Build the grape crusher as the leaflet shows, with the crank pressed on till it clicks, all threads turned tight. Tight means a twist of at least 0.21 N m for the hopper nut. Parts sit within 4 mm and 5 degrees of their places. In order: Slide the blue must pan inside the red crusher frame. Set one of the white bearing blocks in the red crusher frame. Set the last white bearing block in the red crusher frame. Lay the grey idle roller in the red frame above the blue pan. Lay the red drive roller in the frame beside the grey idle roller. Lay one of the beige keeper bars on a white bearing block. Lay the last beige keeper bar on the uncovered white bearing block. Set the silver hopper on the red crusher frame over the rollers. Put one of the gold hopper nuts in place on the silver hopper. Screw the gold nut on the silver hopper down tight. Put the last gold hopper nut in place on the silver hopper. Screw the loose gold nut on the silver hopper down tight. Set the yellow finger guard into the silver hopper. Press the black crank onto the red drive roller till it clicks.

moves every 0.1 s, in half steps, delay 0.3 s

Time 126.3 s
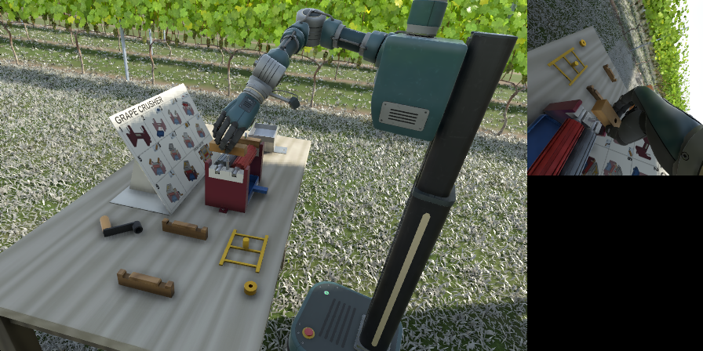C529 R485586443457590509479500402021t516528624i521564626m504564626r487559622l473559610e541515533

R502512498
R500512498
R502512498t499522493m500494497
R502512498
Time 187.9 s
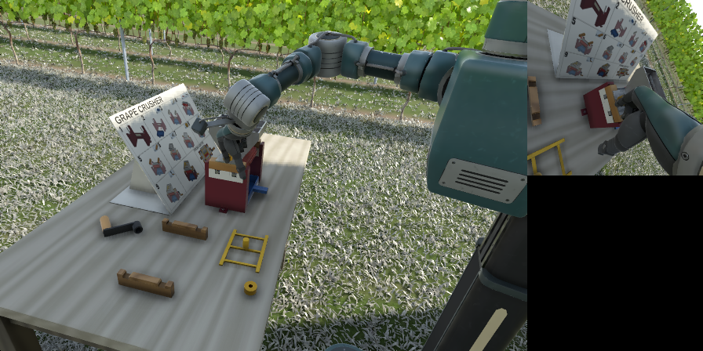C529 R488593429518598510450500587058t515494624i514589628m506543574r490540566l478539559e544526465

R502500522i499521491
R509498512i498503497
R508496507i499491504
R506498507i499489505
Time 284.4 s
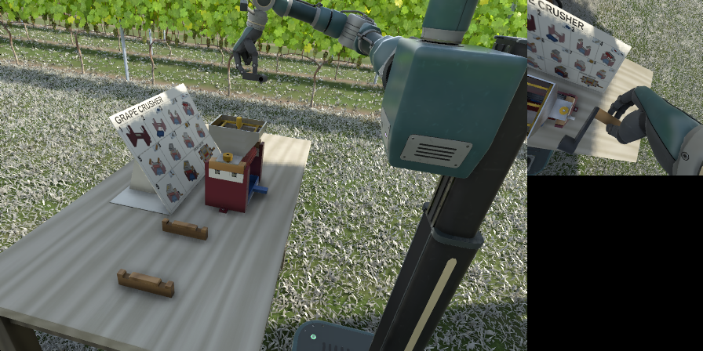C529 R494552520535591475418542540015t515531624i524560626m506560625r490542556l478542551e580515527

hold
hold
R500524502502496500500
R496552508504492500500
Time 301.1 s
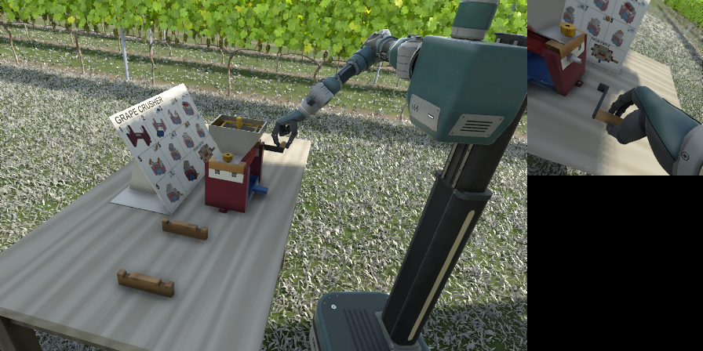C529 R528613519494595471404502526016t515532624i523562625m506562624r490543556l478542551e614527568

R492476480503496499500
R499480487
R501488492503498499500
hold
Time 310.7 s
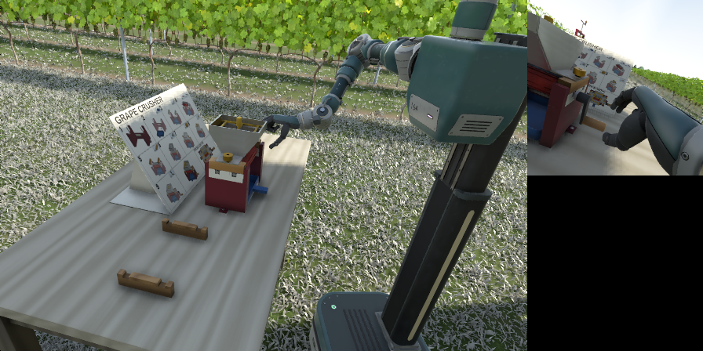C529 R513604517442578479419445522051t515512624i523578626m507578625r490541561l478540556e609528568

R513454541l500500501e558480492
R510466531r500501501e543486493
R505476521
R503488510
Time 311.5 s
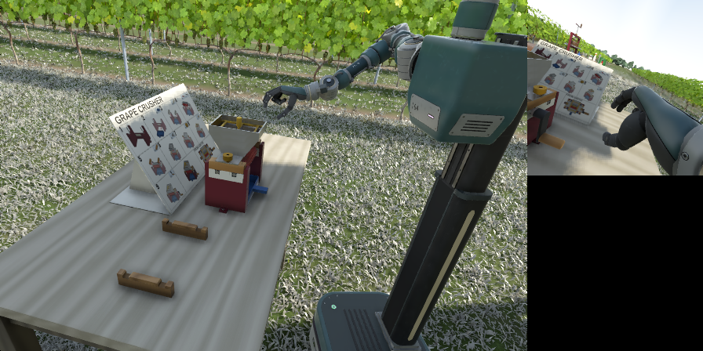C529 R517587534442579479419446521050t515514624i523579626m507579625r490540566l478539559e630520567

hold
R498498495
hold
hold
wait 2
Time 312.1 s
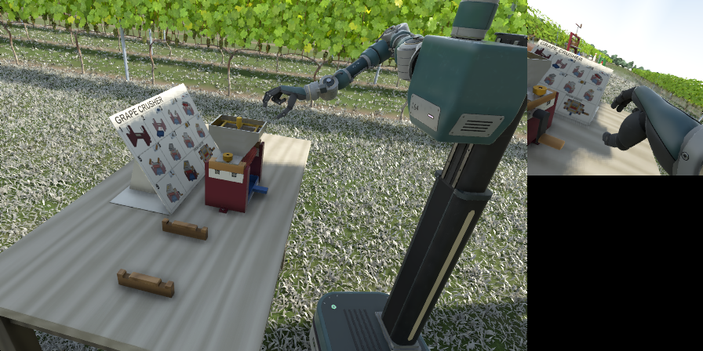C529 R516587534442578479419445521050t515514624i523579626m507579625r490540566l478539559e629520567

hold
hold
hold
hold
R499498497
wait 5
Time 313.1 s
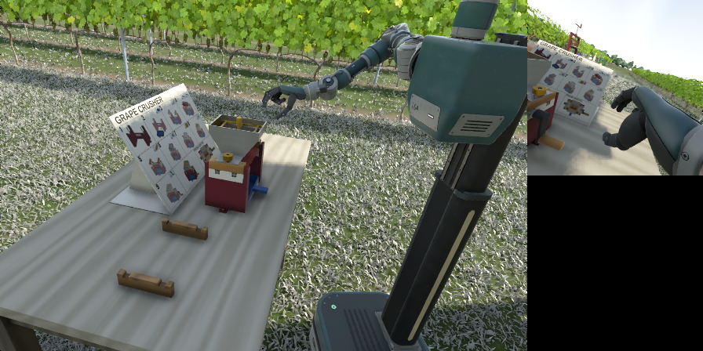C529 R516587534442578479419445521050t515514624i523579626m507579625r490540566l478539559e629520567

hold
hold
hold
hold
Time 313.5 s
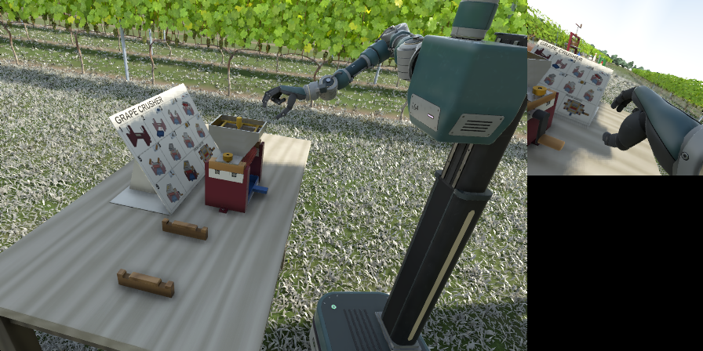C529 R516587534442578479419445521050t515514624i523579626m507579625r490540566l478539559e629520567

done
